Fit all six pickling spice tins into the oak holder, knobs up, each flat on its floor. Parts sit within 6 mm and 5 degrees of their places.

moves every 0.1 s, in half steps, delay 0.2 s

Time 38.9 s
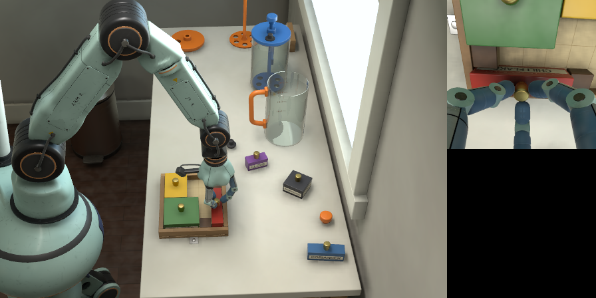C544 R500820538502600500540500592021t500481646i516510646m485510646e452685533

R565470530499498501500t500499500m498501500
R582484537m499500500
R590494540501496501500
R590498540
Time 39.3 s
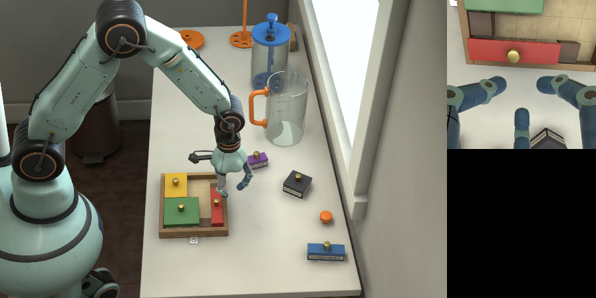C544 R510812542501600499539500592039t500473646i524514646m476514647e451684534

R590500540
R590500540500498500500
R590500540500496500500
R587502540501496499500
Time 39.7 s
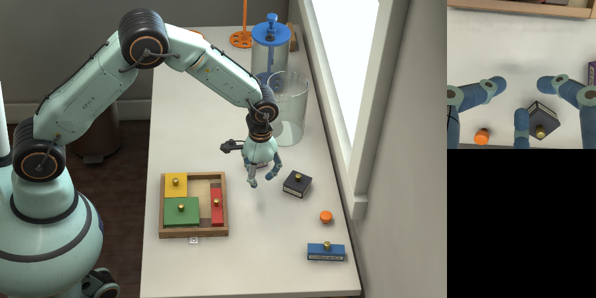C544 R530811551500600500538500593039t500473646i524514646m476514647e461694537

R580502535
R569502529500498497500
R555500525
R542500519
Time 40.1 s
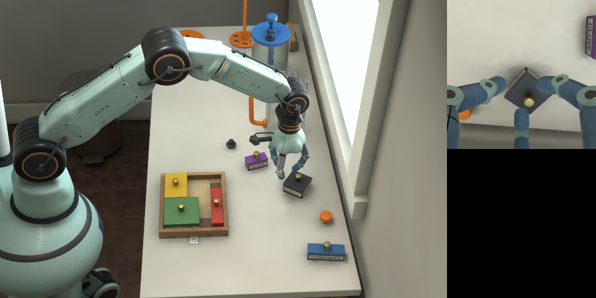C544 R548811559500600500535500593039t500473646i524514646m476514647e472708541

R528500513
R518500508
hold
R501502501500498500500
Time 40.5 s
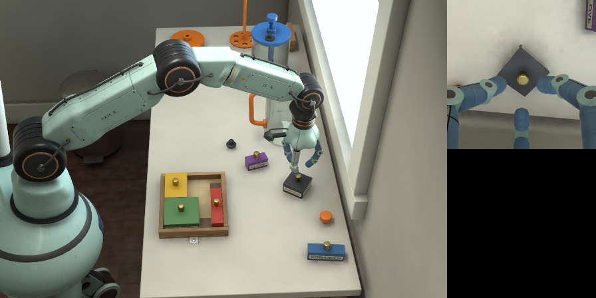C544 R556811563500600500535500594039t500473646i524514646m476514647e477717543

hold
hold
R500522500t500504500i497498500m504497500
R500544500
